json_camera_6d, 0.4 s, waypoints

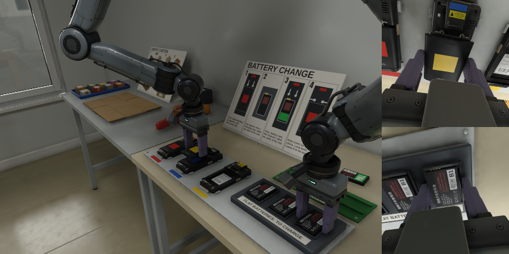R 274 203 624, 8 92 39, 58 28 -77, 52. L 16 70 926, 8 91 40, 58 28 -77, 66. Base. Camera 489, -8 -92 -40
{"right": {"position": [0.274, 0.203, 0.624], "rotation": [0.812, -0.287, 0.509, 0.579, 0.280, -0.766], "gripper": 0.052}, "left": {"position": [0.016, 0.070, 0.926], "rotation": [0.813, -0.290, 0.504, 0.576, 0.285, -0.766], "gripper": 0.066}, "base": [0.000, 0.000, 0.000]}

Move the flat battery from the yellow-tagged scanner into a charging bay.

{"right": {"position": [0.274, 0.200, 0.624], "rotation": [0.811, -0.290, 0.507, 0.579, 0.282, -0.765], "gripper": 0.057}, "left": {"position": [0.016, 0.070, 0.925], "rotation": [0.813, -0.290, 0.504, 0.576, 0.285, -0.766], "gripper": 0.056}, "base": [0.000, 0.000, 0.000]}
